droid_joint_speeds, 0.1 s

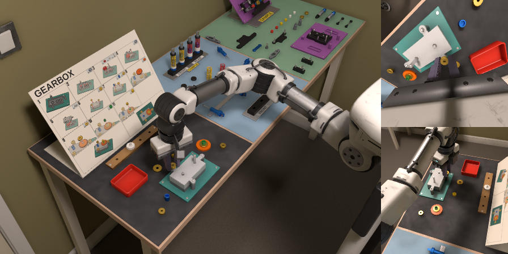R joints 1 96 -79 95 97 -100 -76, 600 383 62, 0 0 -100, 15 99 0, 19. Torso joints 513. Camera -7 815 952, 55 -45 -70, -64 -77 0

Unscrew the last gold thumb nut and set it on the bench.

[0.03, 0.05, -0.02, 0.01, 0.07, 0.04, -2.05, 0.92, -0.012]
